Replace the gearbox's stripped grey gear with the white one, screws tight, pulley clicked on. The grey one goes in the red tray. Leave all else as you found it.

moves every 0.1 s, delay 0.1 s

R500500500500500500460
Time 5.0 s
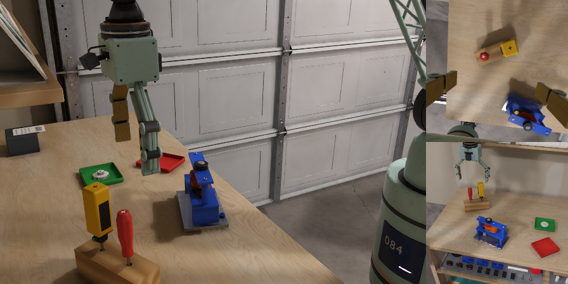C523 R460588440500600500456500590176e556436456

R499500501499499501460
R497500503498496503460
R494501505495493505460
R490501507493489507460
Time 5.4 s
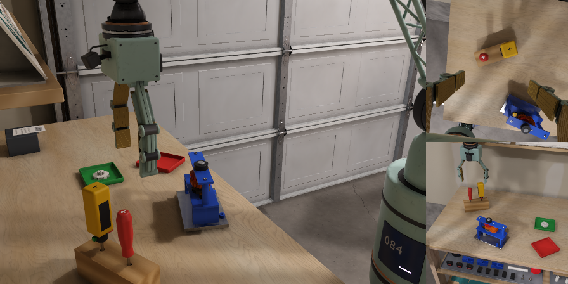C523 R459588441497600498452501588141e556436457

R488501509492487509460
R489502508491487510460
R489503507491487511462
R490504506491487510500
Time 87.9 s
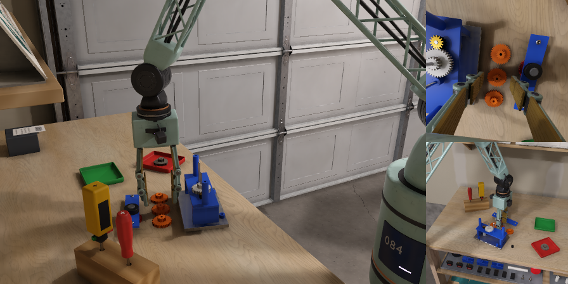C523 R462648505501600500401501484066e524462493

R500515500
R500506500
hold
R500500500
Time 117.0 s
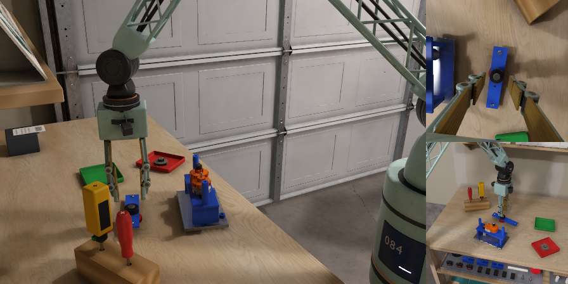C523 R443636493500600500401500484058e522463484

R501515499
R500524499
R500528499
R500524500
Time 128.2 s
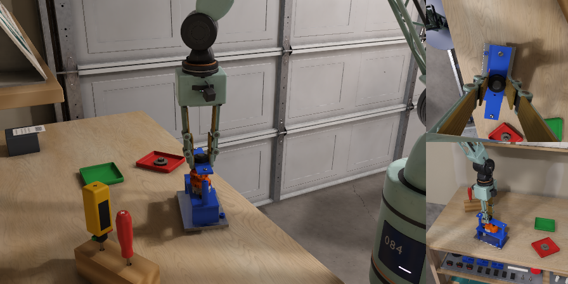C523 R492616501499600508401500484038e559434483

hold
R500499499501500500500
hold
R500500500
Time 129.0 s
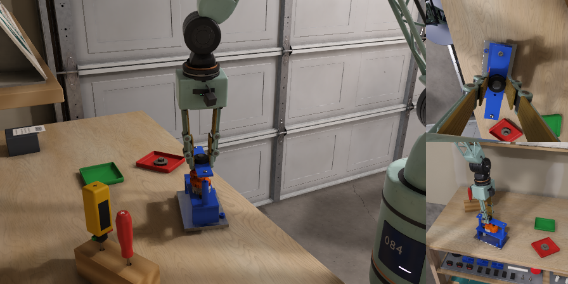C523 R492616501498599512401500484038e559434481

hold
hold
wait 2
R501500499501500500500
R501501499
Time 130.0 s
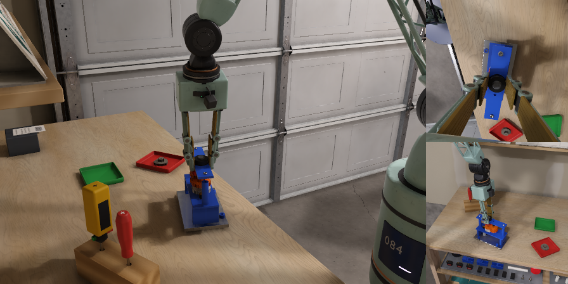C523 R492618501498599513401500484038e558435481

R500504500
R500504500
R500504500
R500504500
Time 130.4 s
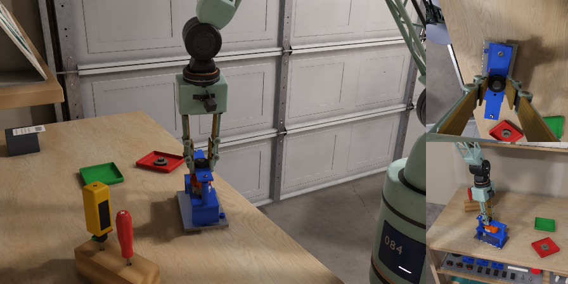C523 R492620501498599513401500484038e556436481

R501504500
R500503500
R500502500
hold
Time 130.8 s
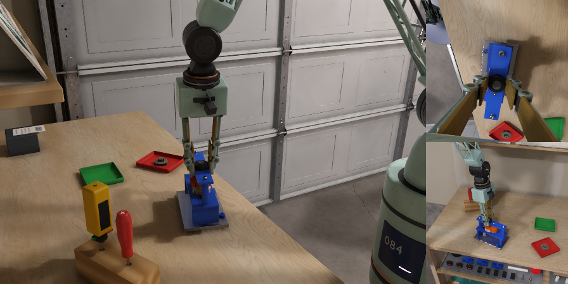C523 R492621501498599513401500484038e555437481

hold
R500500500
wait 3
R500500500500500500519
hold
hold
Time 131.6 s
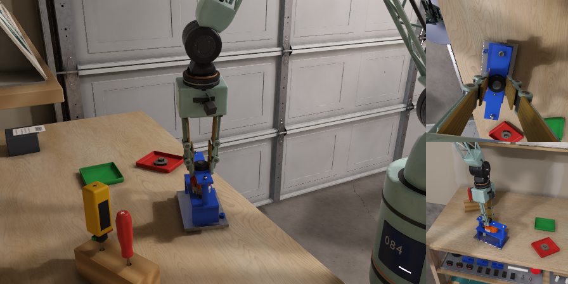C523 R492621501498599513401500484043e555437481

hold
hold
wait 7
R500492500
R500482499
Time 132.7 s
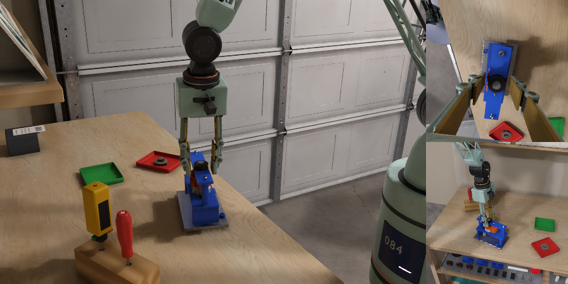C523 R492621501498599513401500484058e555437481

R499471497
R496466495500500500510
R494474494499501500500
R493486492497504500500
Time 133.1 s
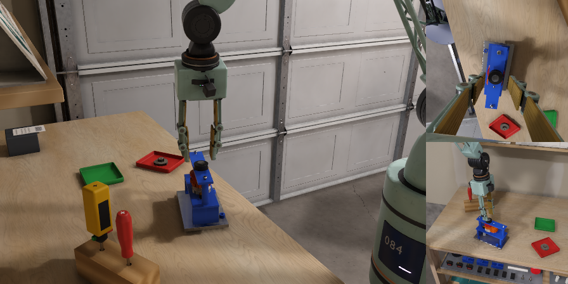C523 R490608499497599513401499484058e563432480

R487492486494508501500
R483491480492510501500
R479489474491512502500
R474489469489514502500
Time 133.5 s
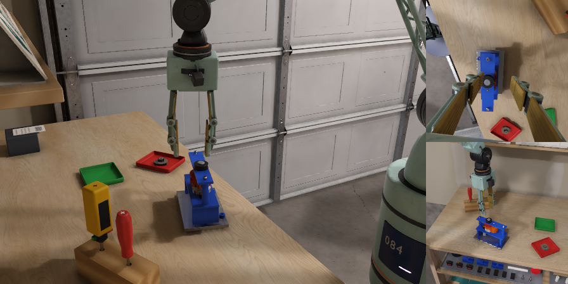C523 R485604493497600505400497496068e565431479

R474488466488514503500
R472488467488514503500
R473487467488514503500
R472488467487514503500
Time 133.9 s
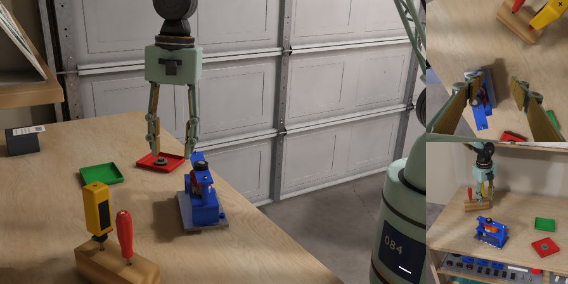C523 R474599480494600494401495516068e563432477

R473488467487514503500
R473488467487514504500
R474488467488514504500
R475489469488514504500
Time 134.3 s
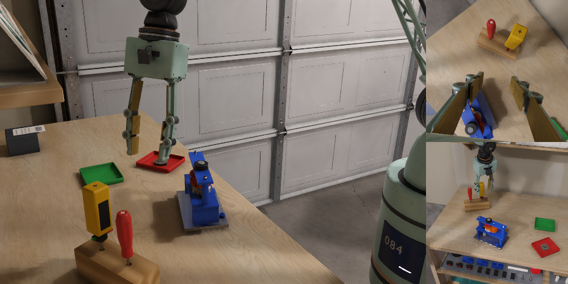C523 R461593465486597479409496540068e561433476

R479493475488514504500
R484496482488513504500
R488499486491509503500
R489504487494505502500
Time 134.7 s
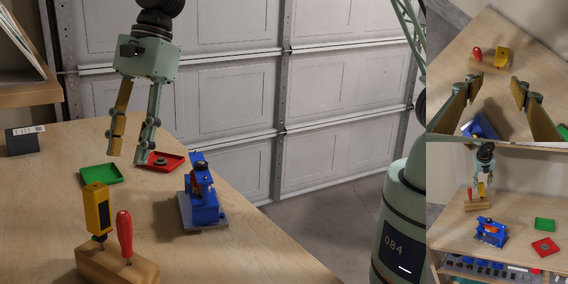C523 R452590455477592469418499558068e560433475

R486514482
R482523477
R485524480
R492518489
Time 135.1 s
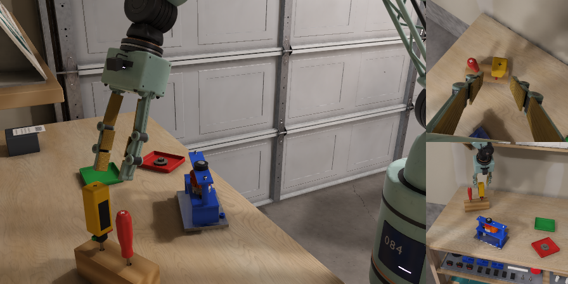C523 R445597447476591467420501560068e553437473

R498508496
R499503499
R500500500
hold
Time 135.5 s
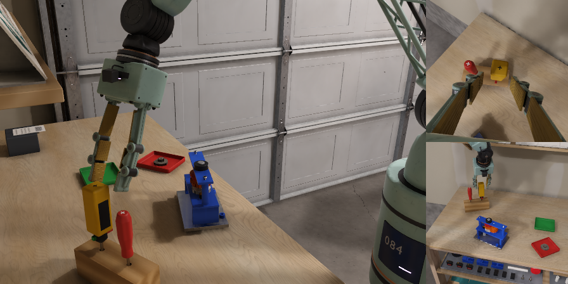C523 R444601445475591466420500560068e549440472

R499501499
R498507498500501500500
R496515496500502500500
R493527491500503500500
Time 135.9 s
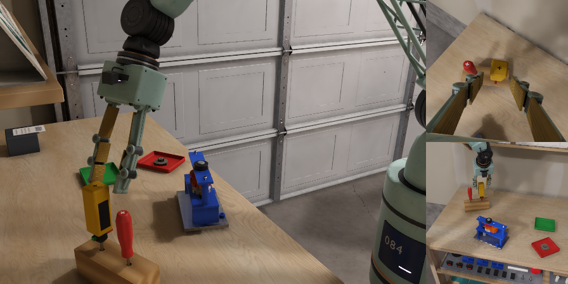C523 R444603444475591466421500561068e548441472

R490534488500503500500
R490534488
R492527491500501501500
R495518493
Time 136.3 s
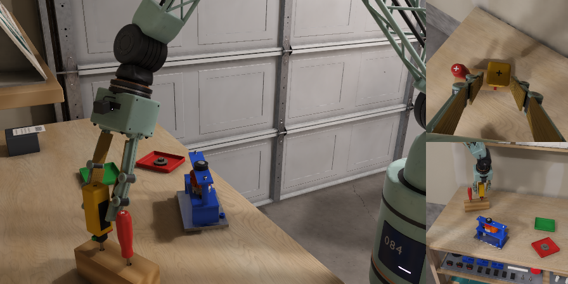C523 R440617440474591467422501563068e538448469

R497513495
R498506498
hold
R500500500
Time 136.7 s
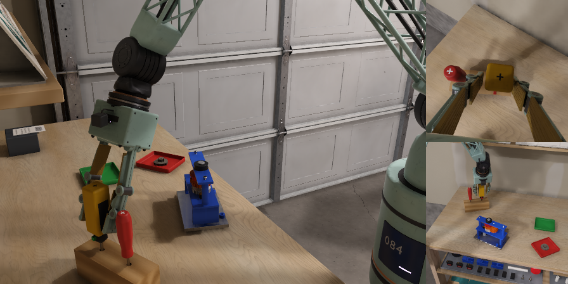C523 R438621438474591467423500563068e534452468

R500500500500500500460
R500500500500500500460
R500500500500500500460
R500500500500500500460
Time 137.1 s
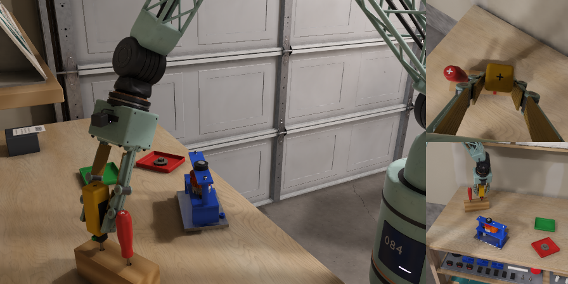C523 R438621438473591467423500563052e534452468

R500500500500500500460
R500500500500500500490
R500500500500500500490
R500500500500500500490
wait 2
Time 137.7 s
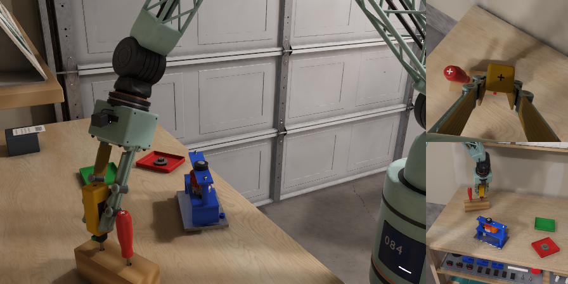C523 R438621438474591467423501563041e534452468

hold
hold
R500492500
R500483500
R500467500
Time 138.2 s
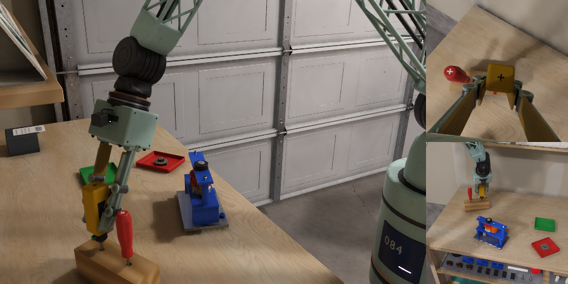C523 R438620438474591467423501563041e534451468

R500457501
R502449503500501500500
R504448507500502500500
R508451516501504500500
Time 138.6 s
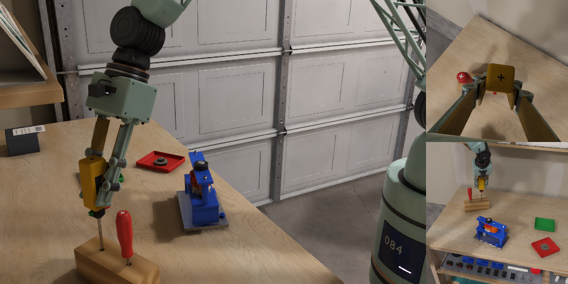C523 R439603439473591468423500564041e545443468

R512457525501506500500
R517462531501506500500
R519467535501506499500
R521479540501507499500
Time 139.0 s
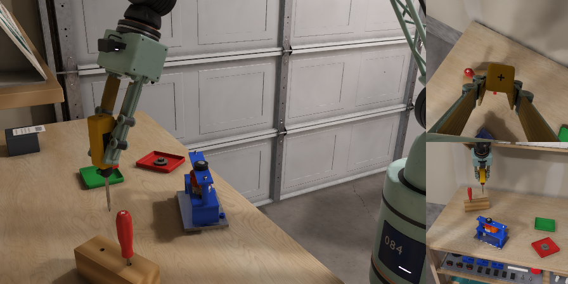C523 R444584448470591471428499570041e561433471

R523490545501507499500
R524496546500507499500
R525498547500506498500
R525500547501506498500
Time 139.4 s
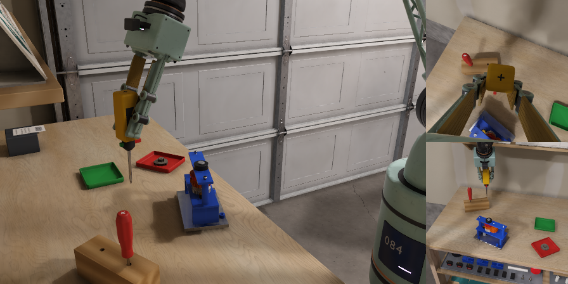C523 R454578466467591474436499577041e573427478

R525500547502506499500
R525500546502507499500
R525500546501507498500
R524500547501506498500
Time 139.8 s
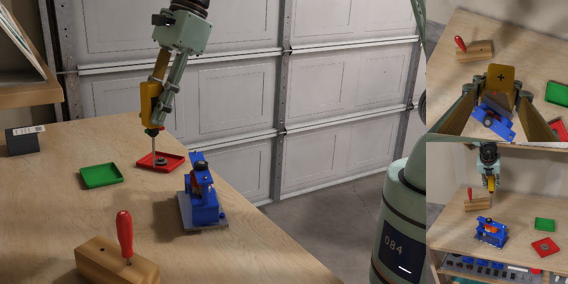C523 R465578486464591477443499582041e582424484

R524501547502506499500
R525500547502506499500
R525500547502507499500
R525500546501506498500
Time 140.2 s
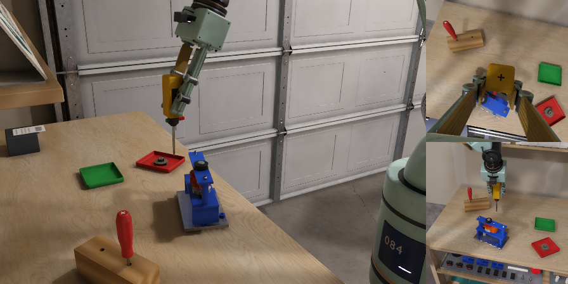C523 R476578506463591480451499587041e589422490

R523501542501506498500
R518503533502505498500
R512505523502504499500
R506510513
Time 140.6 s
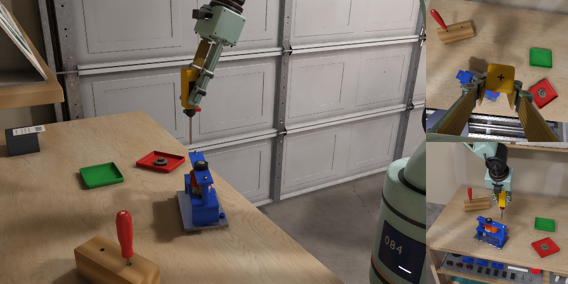C523 R486578522462591482458500591041e594421496

R503513506
R501510502
hold
R501499500
